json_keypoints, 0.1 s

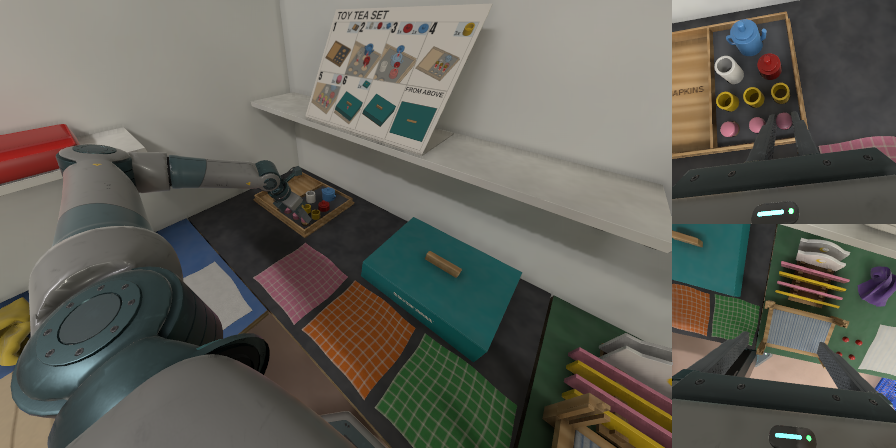R 410 -323 1147, 0 0 -100, 0 -100 0, 128. L 567 558 815, 45 -4 -89, -9 -100 0, 28. Base. Head 38 42. Camera 119 52 1380, 58 46 -67, 62 -79 0
{"right": {"points": [410.1, -322.7, 1267.4, 409.9, -248.6, 1147.4, 409.9, -396.6, 1147.4]}, "left": {"points": [512.9, 563.0, 921.6, 564.7, 534.1, 814.6, 568.9, 582.0, 814.5]}, "base": [0.0, 0.0, 0.000], "head": [0.663, 0.733]}

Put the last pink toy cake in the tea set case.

{"right": {"points": [409.9, -322.5, 1267.4, 409.8, -248.4, 1147.5, 409.8, -396.4, 1147.4]}, "left": {"points": [512.4, 563.7, 914.3, 564.3, 536.7, 807.3, 568.2, 580.8, 807.2]}, "base": [0.2, -0.2, 0.000], "head": [0.661, 0.733]}
